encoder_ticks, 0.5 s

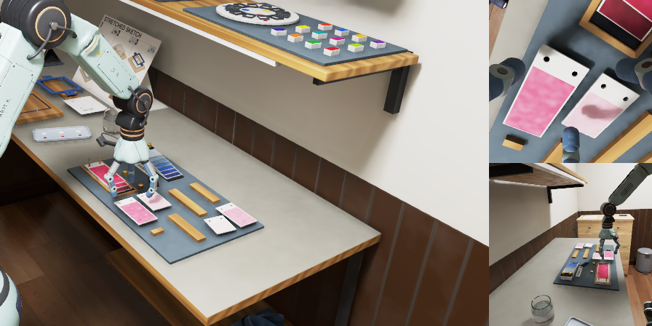R joints -19 17 113 -4 42 13, 406 139 62, 0 0 -100, 99 13 0, 86, tips 0 -51 146, 44 26 146, -44 26 146. Torso joints 274. Base. Camera -144 -1111 833, 53 72 -44, 83 -54 10
1837,2246,3329,2005,2531,2201,86,0,-51,146,44,26,146,-44,26,146,274,0,0,2048

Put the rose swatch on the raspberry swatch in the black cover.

1877,2255,3355,2003,2498,2165,86,0,-51,146,44,26,147,-45,26,147,274,0,0,2048
